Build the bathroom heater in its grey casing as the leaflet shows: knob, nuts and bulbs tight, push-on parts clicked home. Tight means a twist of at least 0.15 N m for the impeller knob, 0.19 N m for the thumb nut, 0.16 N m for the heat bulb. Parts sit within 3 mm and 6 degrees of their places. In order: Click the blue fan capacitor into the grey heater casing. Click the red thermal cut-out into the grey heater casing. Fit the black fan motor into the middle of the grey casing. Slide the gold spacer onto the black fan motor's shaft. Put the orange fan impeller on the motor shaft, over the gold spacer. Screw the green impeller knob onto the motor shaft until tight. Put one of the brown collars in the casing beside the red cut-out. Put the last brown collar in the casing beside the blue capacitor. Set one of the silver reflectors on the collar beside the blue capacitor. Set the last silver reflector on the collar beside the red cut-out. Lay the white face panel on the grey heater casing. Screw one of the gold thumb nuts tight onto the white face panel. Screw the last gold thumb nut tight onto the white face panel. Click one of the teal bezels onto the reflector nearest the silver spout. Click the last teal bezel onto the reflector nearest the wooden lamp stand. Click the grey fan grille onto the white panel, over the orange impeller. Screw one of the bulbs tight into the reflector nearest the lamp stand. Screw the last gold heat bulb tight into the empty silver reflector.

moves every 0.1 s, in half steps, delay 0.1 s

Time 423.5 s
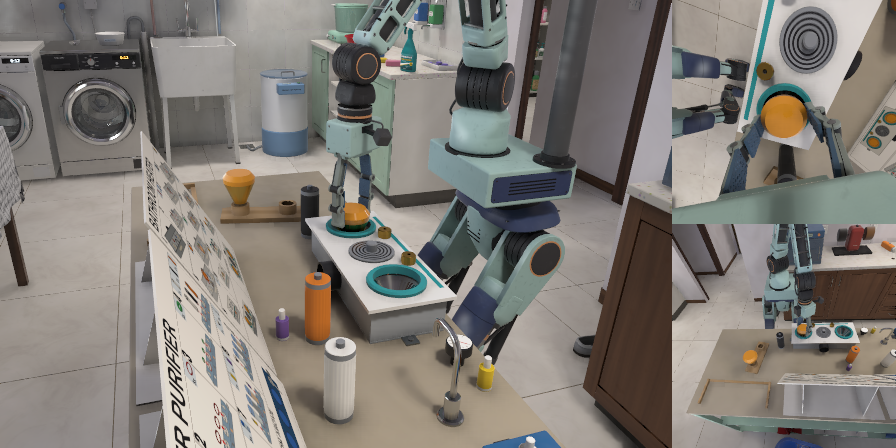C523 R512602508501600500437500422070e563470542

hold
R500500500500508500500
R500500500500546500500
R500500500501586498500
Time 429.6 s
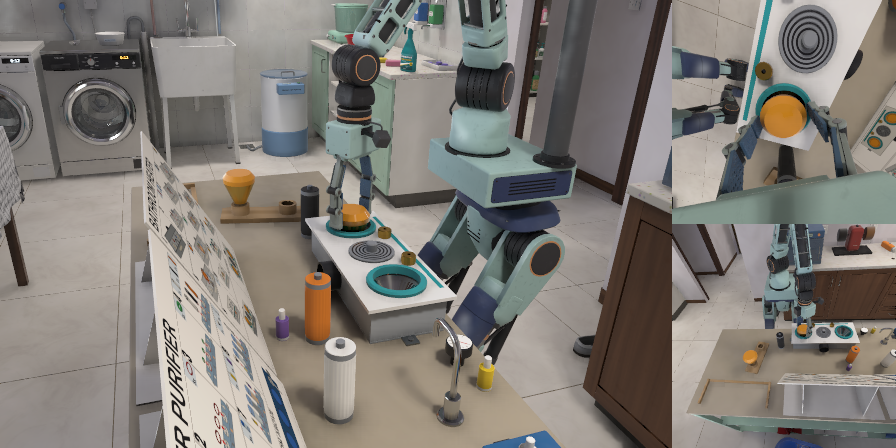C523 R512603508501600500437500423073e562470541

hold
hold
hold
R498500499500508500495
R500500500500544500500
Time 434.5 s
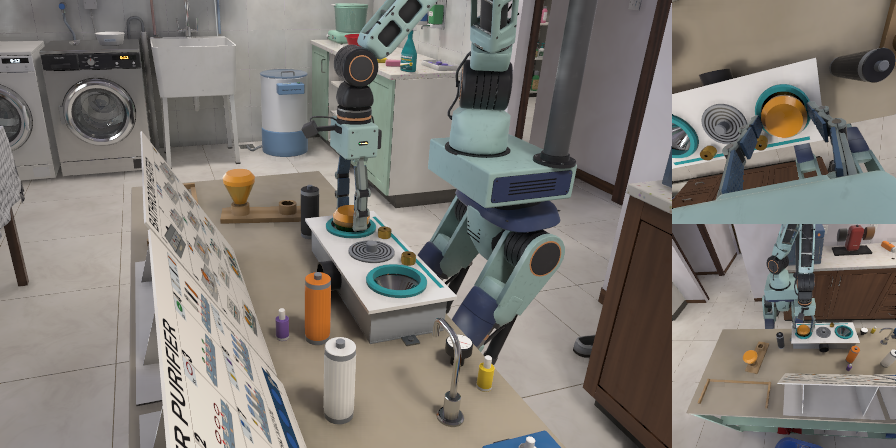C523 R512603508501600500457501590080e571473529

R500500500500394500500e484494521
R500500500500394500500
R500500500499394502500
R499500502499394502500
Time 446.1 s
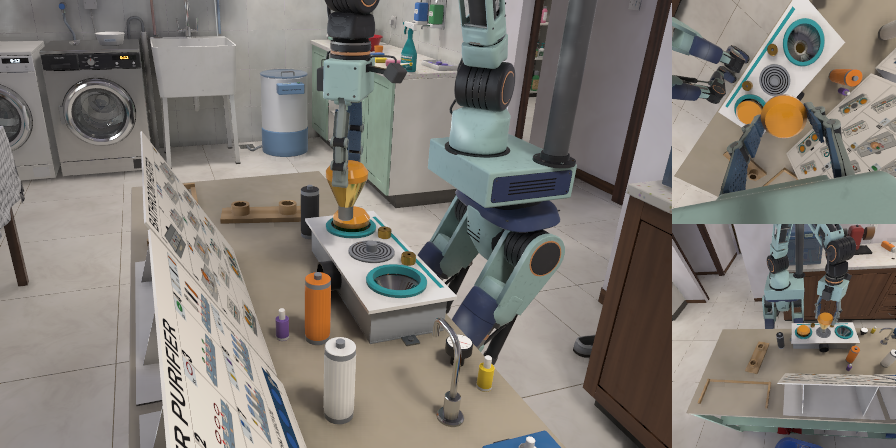C523 R510572479501600500478500402071e563469541

R565500416500428500500
R559504422498432499500e505514466
R553514432498438499500
R544530445498448499500
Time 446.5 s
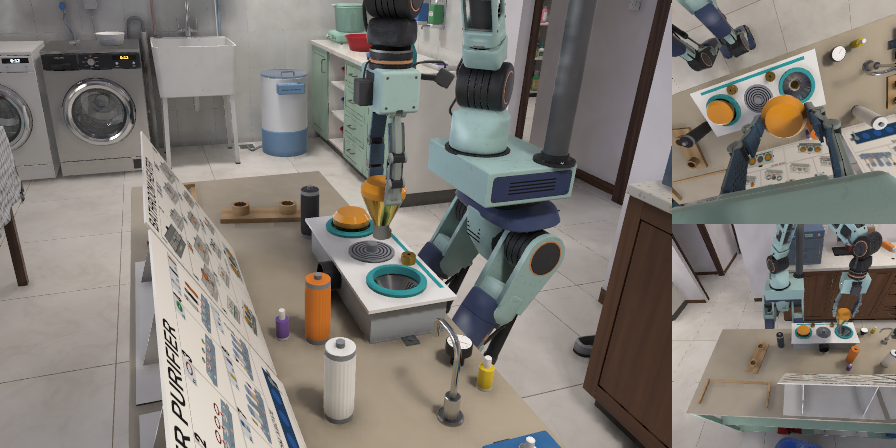C523 R524572461501600501532500405071e563472534

R525550466497468500500
R510564483497486500500
R505568494
R500562500500500500500
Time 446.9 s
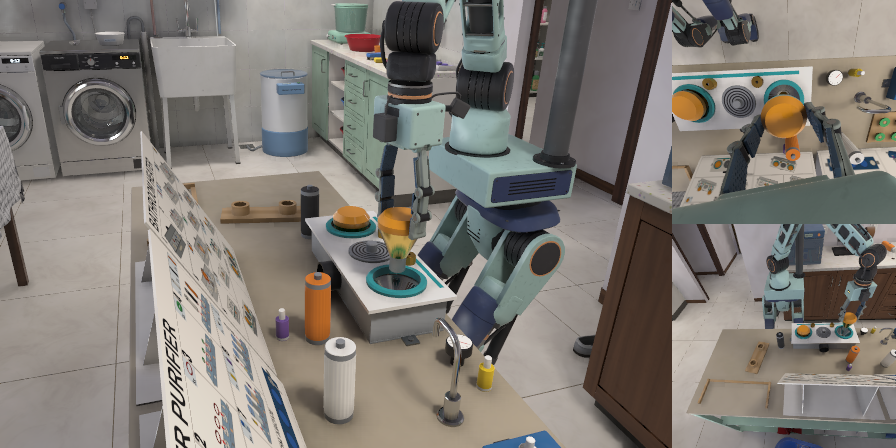C523 R530584454501600500551500414071e562476528

R499546502
R500526500
R500510500
hold
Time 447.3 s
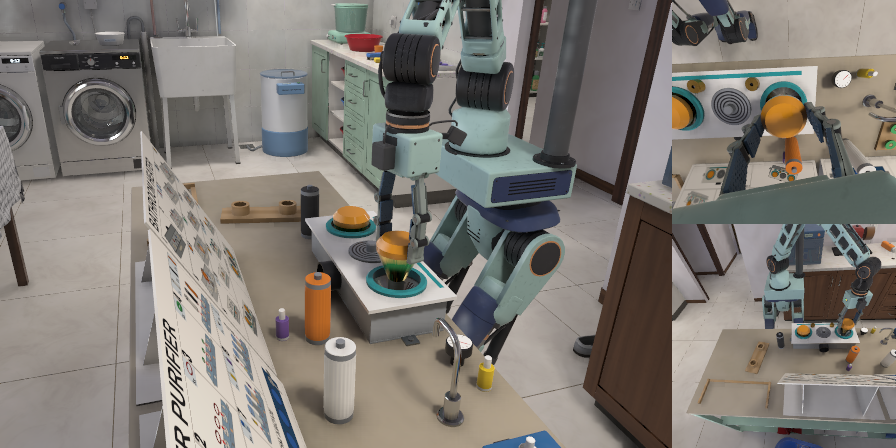C523 R529593454501600500551500414071e560479524

hold
hold
R500510500
R499518502
R499522502
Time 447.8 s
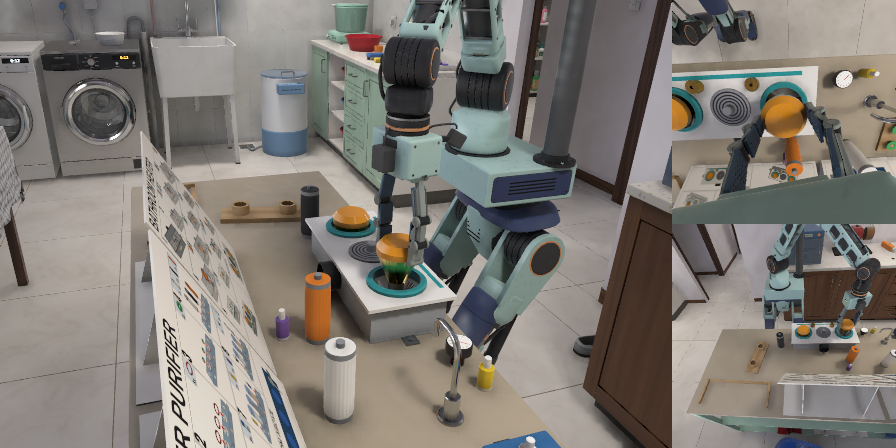C523 R529595454501600500551500414071e559480523

R499518502
R500514500
R500514500
R500514500
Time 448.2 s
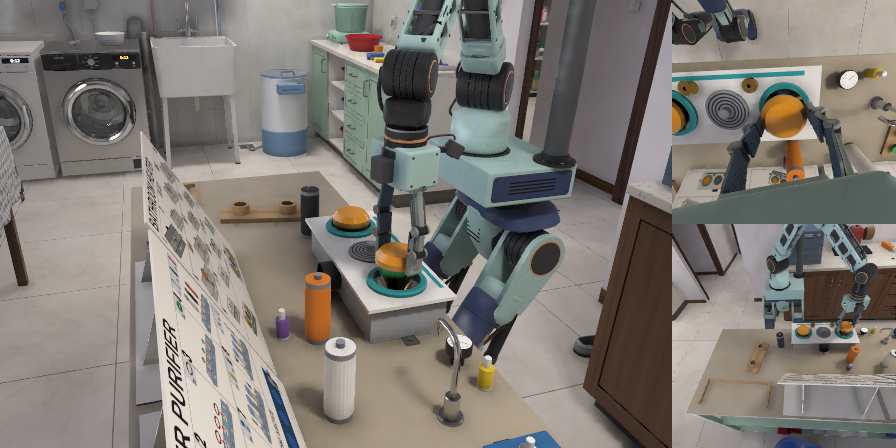C523 R529598455501600500551500414071e559481522

R500514500
R500514500
R500512500
hold
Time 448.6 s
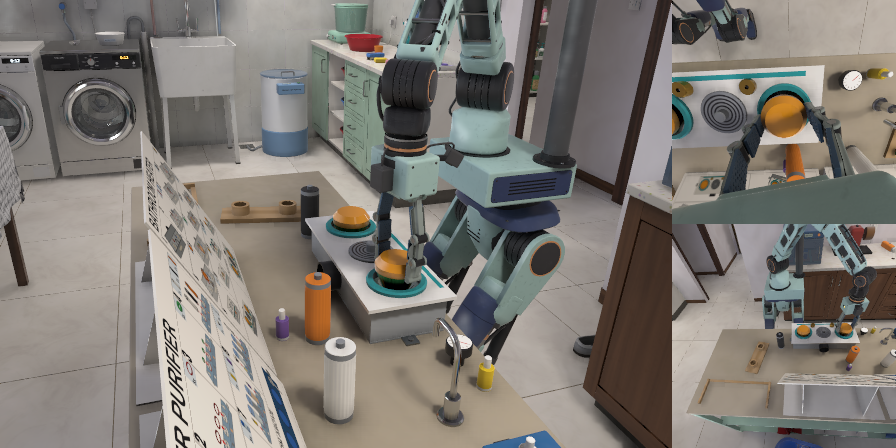C523 R529601455501600500551500414071e558482521

hold
R500504500500548500500e518502489
R500504500500598500500
R501504498500614500500
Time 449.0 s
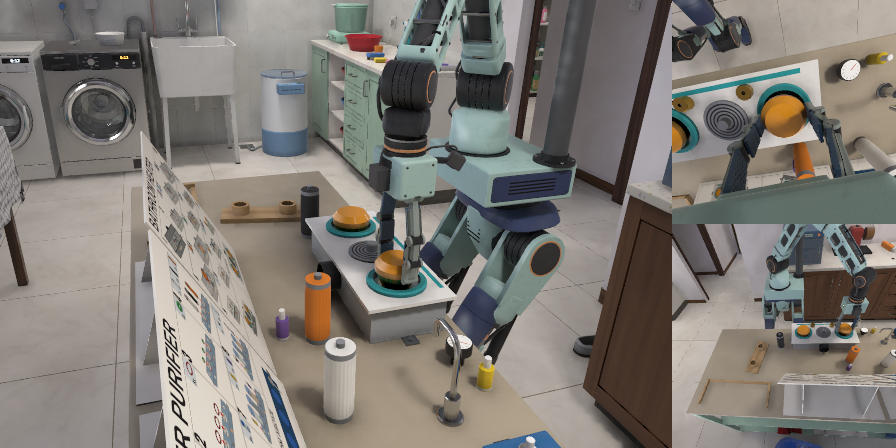C523 R529601455501600500528500404071e559482520

R500504500500618500500
R500502500501618498500
R501502498501616498500e532506481
R503502500501616498500
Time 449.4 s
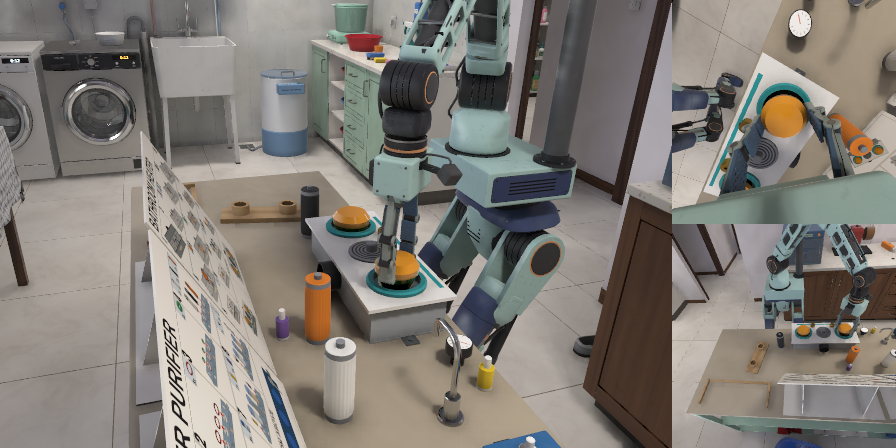C523 R529602455501600500443500418071e565482517

R503502500501616498500
R503502500501616498500
R503502500501616498500e533512480
R503502500501616498500
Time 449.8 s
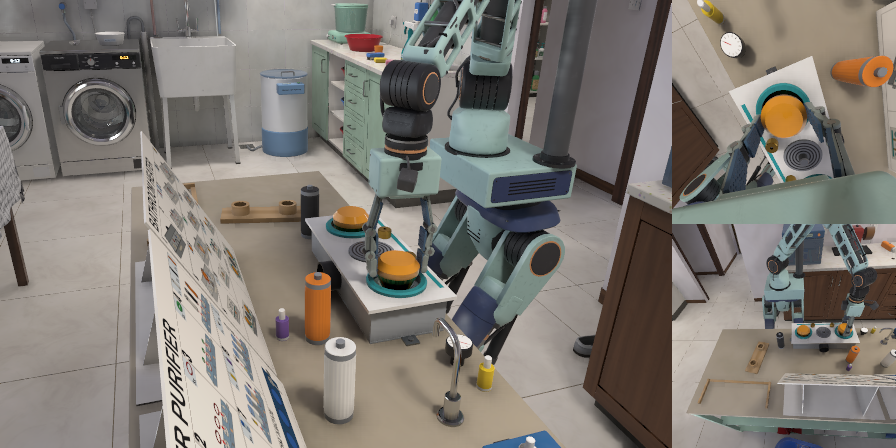C523 R529602455500600500400500491071e572483514

R503502500501616498500
R503502500500616497500
R503502500500616497500e531516478
R503502500500614497500
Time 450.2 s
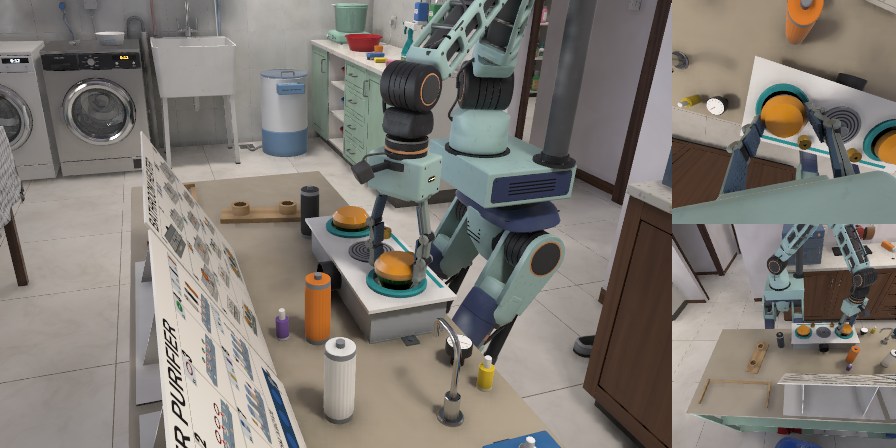C523 R529602455500600501430500572071e579486510

R503502500498616499500
R503502500498614499500
R503502500498616499500e532520481
R503502500500616500500
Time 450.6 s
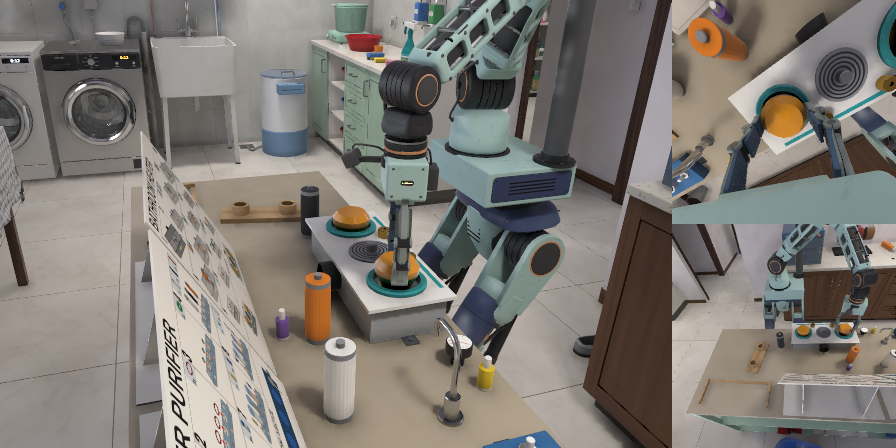C523 R529602455501600501511499599071e585490506

R503502500500616500500
R503502500500614500500e533526482
R503502500500616500500
R506502499500616500500
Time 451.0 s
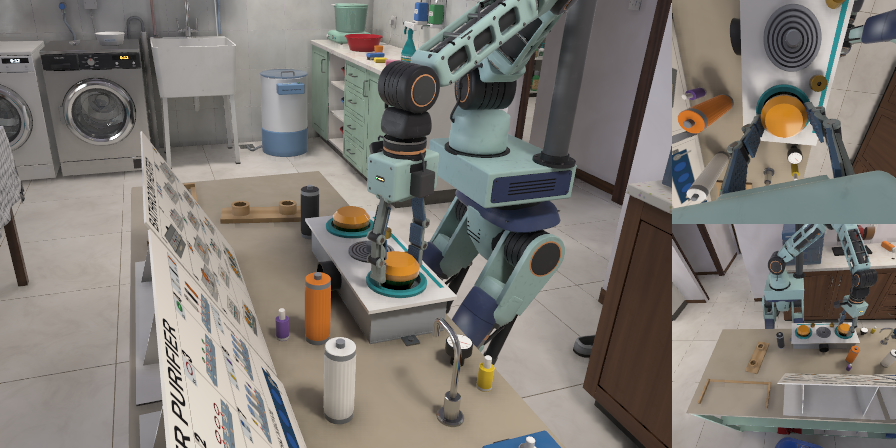C523 R529602455501600500584499554071e592495502

R506502499500606500500
R504500498500566500500e520522487
R503500500502524501500
hold
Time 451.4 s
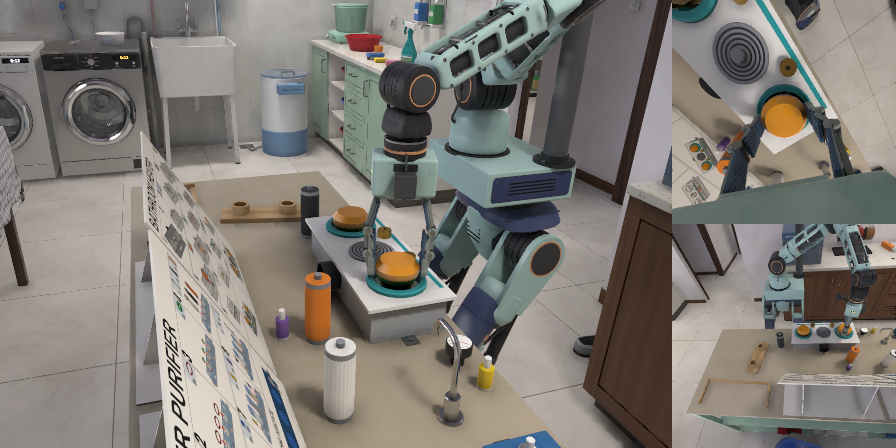C523 R529602455501600500600499494071e597500498

hold
R504500498500498500510
R504500498500498500509
hold
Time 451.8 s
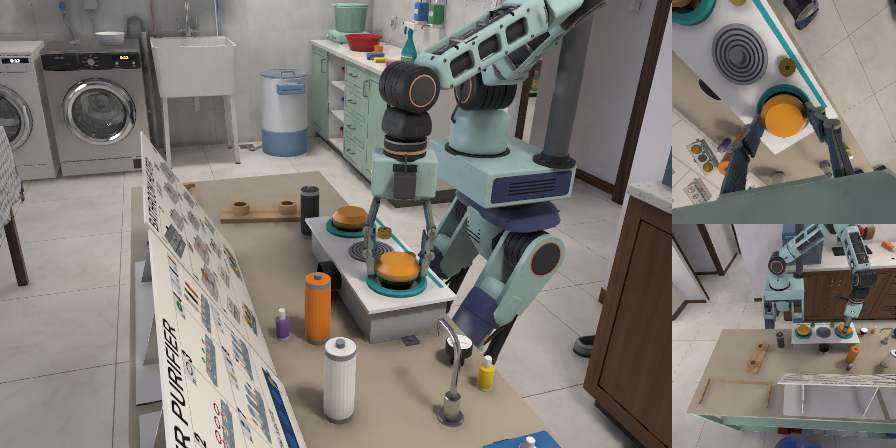C523 R529602455501600500600499494074e597501498

hold
R498500503500492500500
R499502502500454500500
R499500502500414500500
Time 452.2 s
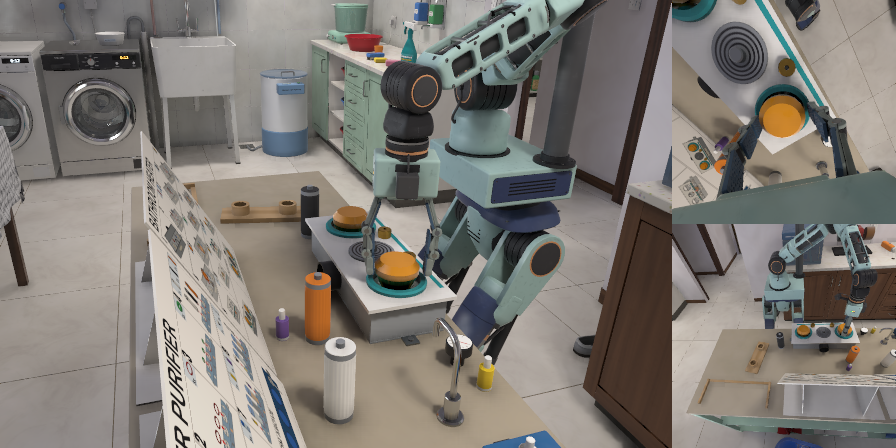C523 R529602455501600500600499501080e598500498

R500500500500396500500
R500500500500394500500e476476515
R500500500500394500500
R498498499500394500500
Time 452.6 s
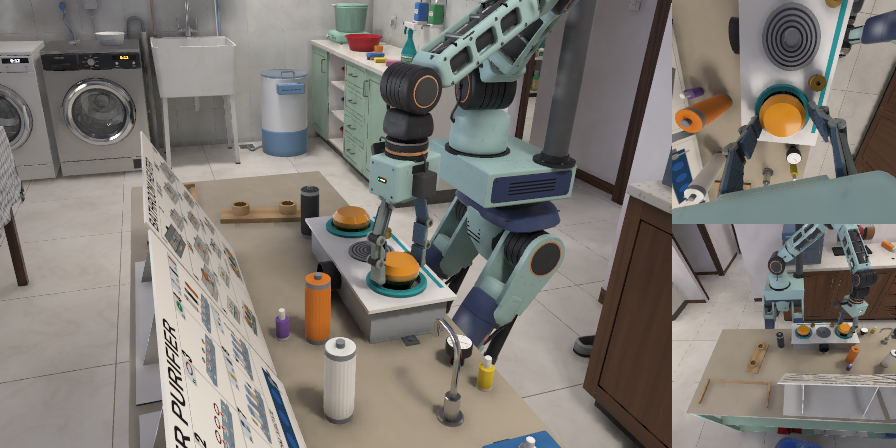C523 R529602455501600501570499571080e592495502

R498498499500396500500
R500500500500394500500e475482516
R500500500498396499500
R500500500498394499500
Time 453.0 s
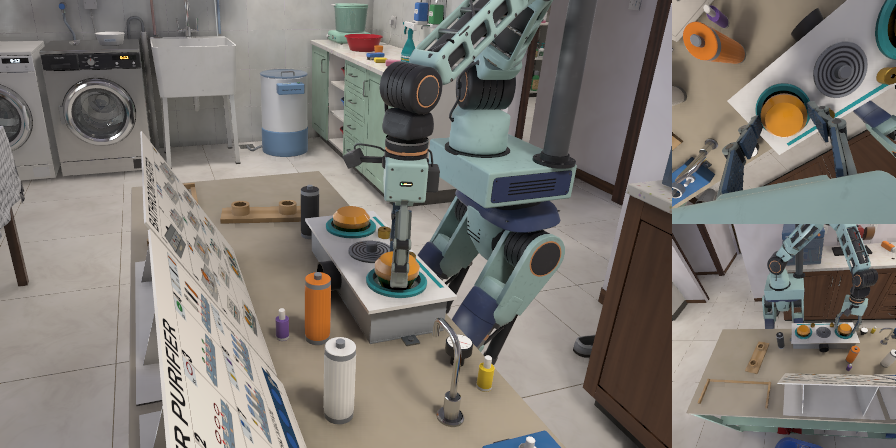C523 R529602455501600501496499600080e586490505

R499500502500394500500e474484515
R500500500500394500500
R500500500500394500500
R497500500500394500500e475488516
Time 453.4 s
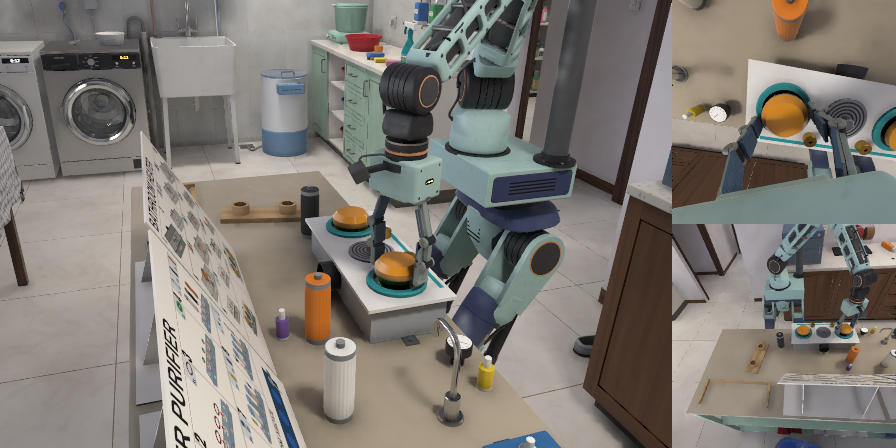C523 R529602455501600501419500558080e578486510

R500500500500394500500
R501500498500394500500
R500498500498396499500
R499500502498394499500e476494515
